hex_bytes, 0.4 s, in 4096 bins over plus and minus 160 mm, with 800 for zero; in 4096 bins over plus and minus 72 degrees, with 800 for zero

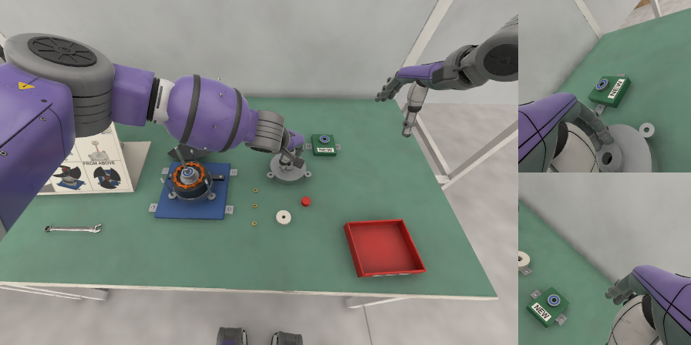R 301 328 391, 0 100 0, -15 0 99, 96, tips 15 -12 123, 21 106 124, 4 106 125, -13 107 122. L 84 496 379, 0 100 0, -59 0 -81, 30, tips 15 -24 124, 24 -69 125, 6 -70 125, -10 -42 56. Base. Head 4 55. Camera 537, 0 82 57, 100 0 0

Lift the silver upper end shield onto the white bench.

8008008008008008000008008008008008008008008008008008008007FC7FE809800800800A7E7E195786381B74C82E804757832800800800800800800800800
